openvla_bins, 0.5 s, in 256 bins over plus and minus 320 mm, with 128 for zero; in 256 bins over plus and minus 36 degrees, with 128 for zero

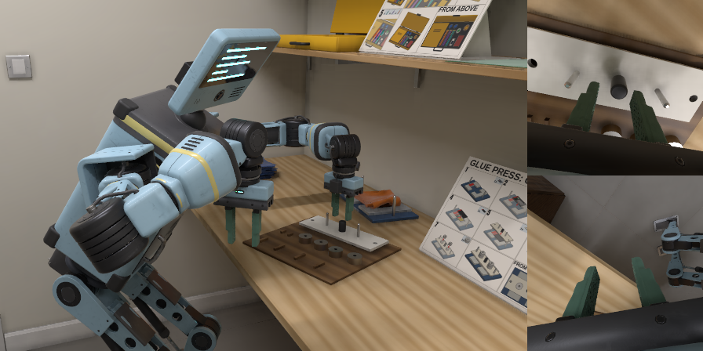R -41 128 1026, -1 96 28, -96 -9 26, 40. L 234 116 1513, 0 96 28, 68 21 -70, 38. Base. Camera 613, 0 -96 -28

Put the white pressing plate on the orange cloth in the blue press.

128 128 128 128 128 128 93 129 140 130 128 128 128 88 128 128 128
